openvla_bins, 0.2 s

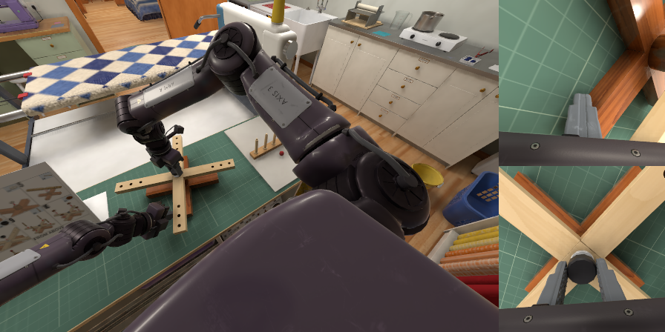R -288 17 645, 0 58 81, 88 38 -27, 34. L -294 188 648, 27 7 96, 40 -91 -5, 0. Base. Head -44 54. Camera 657, 0 -58 -81

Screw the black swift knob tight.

128 128 128 128 138 141 57 128 128 128 128 128 128 0 128 128 128 128 128
